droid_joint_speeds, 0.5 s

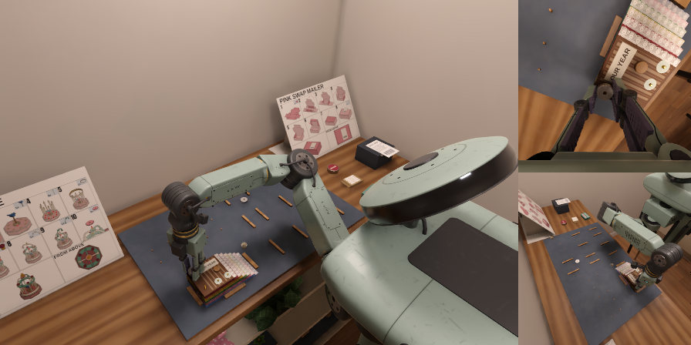R joints 22 117 -73 107 -59 97 156, 556 270 908, 0 0 -100, -91 -42 0, 24. Torso joints 499. Base. Camera -26 522 1685, 62 -51 -60, -64 -77 1

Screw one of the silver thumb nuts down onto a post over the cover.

[-0.01, -0.03, 0.02, 0.00, -0.02, 0.02, -0.16, 0.67, 0.000, 0.000, 0.000, 0.000]
